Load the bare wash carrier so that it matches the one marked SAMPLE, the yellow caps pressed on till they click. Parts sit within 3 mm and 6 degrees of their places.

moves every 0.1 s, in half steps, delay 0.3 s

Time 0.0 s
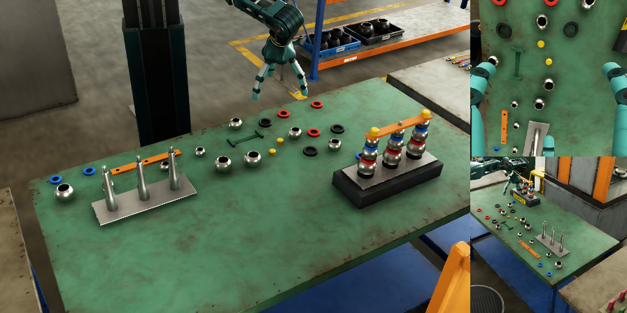C538 R532683568500600500516500401148t500416653i573542653m427542653e490606594

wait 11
R505504497499502498500
R513510495496504497500
R520516494493506495500
R526520493492508493500e498548513
R527518495492510493500e493572517
R521520498494510492500
R520514499494510492500
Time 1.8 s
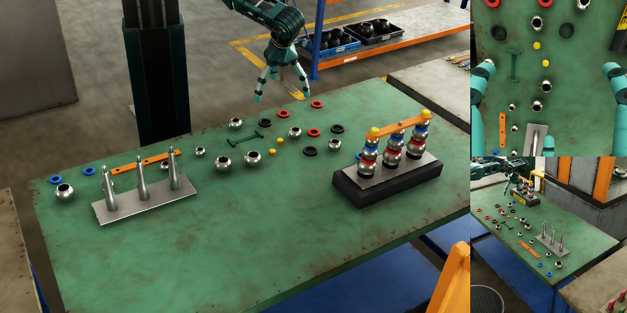C538 R534685567502600497514497401148t500416653i573542653m427542653e490609595

R514512502494508492500
R508508503
hold
hold
R501514515500504500500t500501500i499500500m501500500
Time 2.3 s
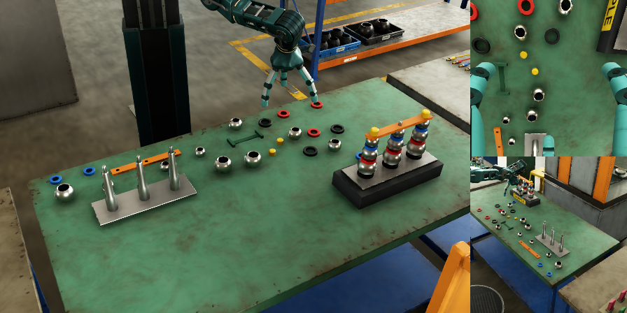C538 R540690566508599491504490401148t500416653i573542653m427542653e488625599

R502530530500508500500t500507500i494497500m506497500
R501550549503510501500t500512500i490494500m510494500
R499562559504512503500t500511500i490494500m510494500
R494570566504514503500t500508500i491495500m509495500
R489568566504514503500t500505500i491495500m509495500
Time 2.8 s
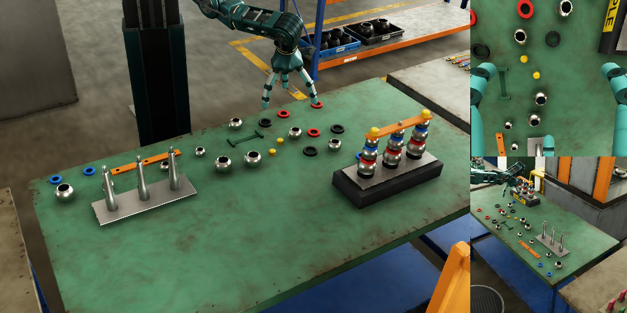C538 R541693569509599490501490401146t500418653i571541653m429541653e487632602

R484566569505514502500t500505500i491495500m509495500
R480562569505514502500t500506500i491495500m509495500
R474560572506512503500t500507500i491495500m509495500
R473558573506512503500t500508500i490494500m510494500
R470554572506512503500t500508500i490494500m510494500
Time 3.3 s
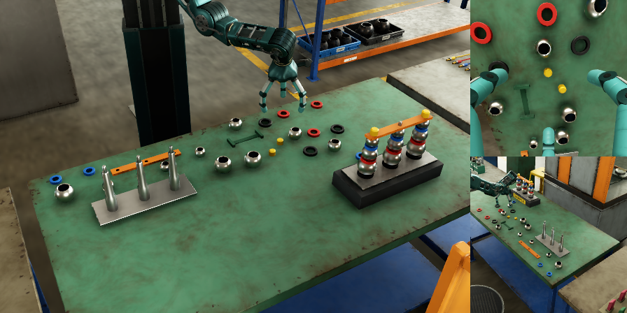C538 R538711587505600493489493401113t500433653i555532653m445532653e481651614

R466550569506512503500t500508499i490494497m510494497
R470540556505510502500t500508500i490494492m510494492
R477530539504506500500t500508500i491495489m509495489
R490516519503502501500t500510497i496497493m504497493
Rt500512492i498499496m502499496
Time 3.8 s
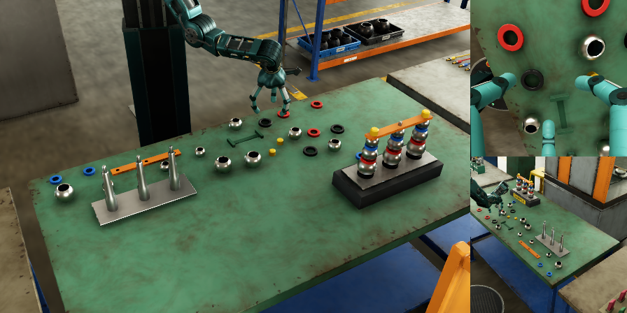C538 R530726606501600498477498403082t500445653i540523652m460523652e471666627

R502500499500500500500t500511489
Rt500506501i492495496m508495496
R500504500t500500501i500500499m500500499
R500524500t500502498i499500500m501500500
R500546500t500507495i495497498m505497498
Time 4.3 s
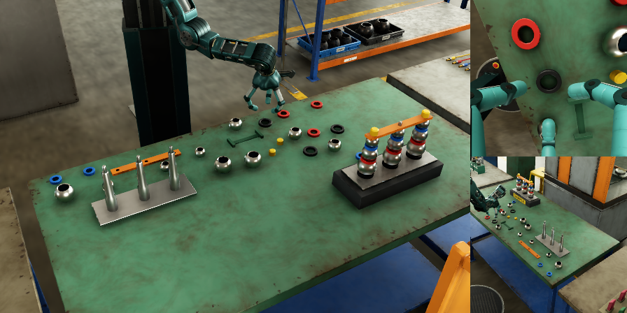C538 R527730612500600500475500403057t500462645i531518642m469518642e467670630

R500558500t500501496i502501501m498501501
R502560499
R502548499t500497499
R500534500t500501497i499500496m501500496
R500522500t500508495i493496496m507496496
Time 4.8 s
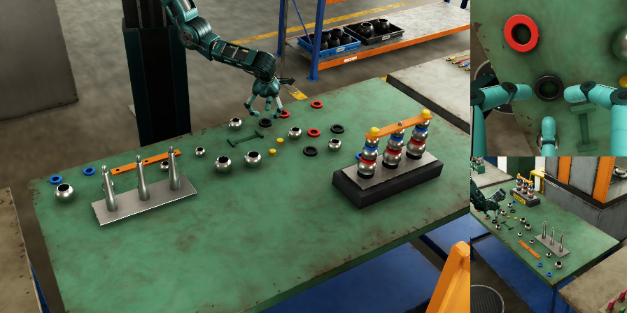C538 R527739612500600500474500403045t500467642i526515640m474515640e468669630

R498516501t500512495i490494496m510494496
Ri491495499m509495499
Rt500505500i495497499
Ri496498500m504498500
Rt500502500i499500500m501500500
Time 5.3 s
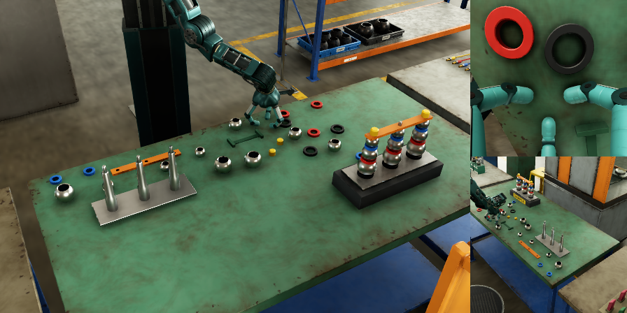C538 R528747612500600500475500403039t500472637i524514637m476514637e471667628

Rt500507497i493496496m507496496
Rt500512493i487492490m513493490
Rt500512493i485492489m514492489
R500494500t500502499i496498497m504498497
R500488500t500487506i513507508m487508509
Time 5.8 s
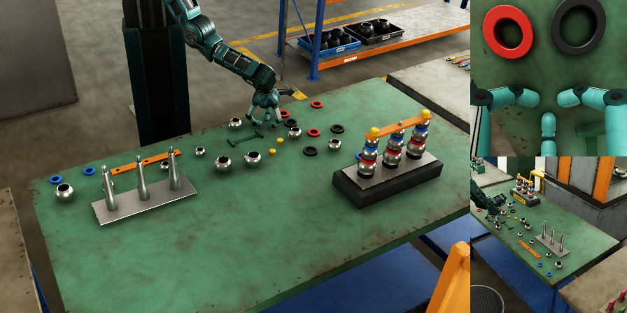C538 R527748612500600500475500403023t500479636i517510636m483510636e471667628

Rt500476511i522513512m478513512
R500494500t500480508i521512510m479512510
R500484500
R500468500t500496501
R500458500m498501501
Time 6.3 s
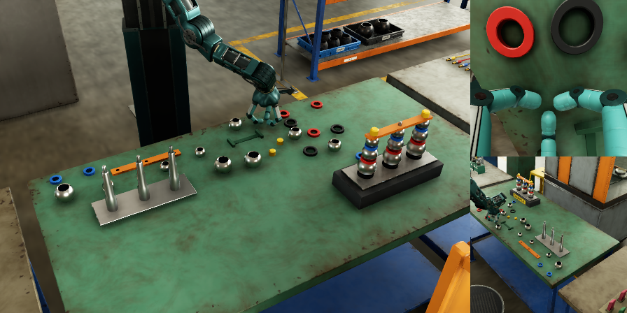C538 R527746612500600500475500403027t500476637i518510636m482510636e470667628

R500454500
R498460501
R500468500
R500482500
R500494500
